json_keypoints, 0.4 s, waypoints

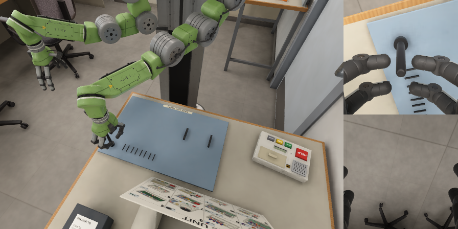R 336 -522 946, 0 0 -100, 99 11 0, 126, tips 18 -74 147, 18 74 147, -18 74 147, -18 -74 147. L 566 -179 871, 0 0 -100, -91 41 0, 22, tips 18 19 130, 18 -19 131, -18 -19 131, -18 18 130. Base. Camera 922 140 1579, -59 -12 -80, -19 98 0
{"right": {"points": [335.4, -522.3, 1066.1, 263.0, -529.8, 946.0, 408.2, -514.3, 946.3], "thumb": [18.4, -73.8, 146.7], "index": [18.4, 73.7, 146.7], "middle": [-18.4, 73.7, 146.7], "ring": [-18.4, -73.7, 146.7]}, "left": {"points": [566.4, -178.8, 991.3, 546.9, -170.5, 871.3, 585.5, -187.8, 871.3], "thumb": [18.4, 19.1, 130.2], "index": [18.4, -19.2, 130.8], "middle": [-18.4, -18.5, 130.6], "ring": [-18.4, 18.4, 130.3]}, "base": [0.0, 0.0, 0.000]}

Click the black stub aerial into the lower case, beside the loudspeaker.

{"right": {"points": [335.3, -522.6, 1066.1, 263.0, -530.2, 946.0, 408.2, -514.6, 946.3], "middle": [-18.4, 73.6, 146.7]}, "left": {"points": [565.8, -178.8, 974.1, 549.9, -172.3, 854.0, 582.1, -186.8, 854.1], "thumb": [18.4, 16.6, 130.2], "index": [18.4, -16.2, 130.3], "middle": [-18.4, -16.0, 130.1], "ring": [-18.4, 16.4, 129.8]}, "base": [0.1, 0.8, 0.001]}
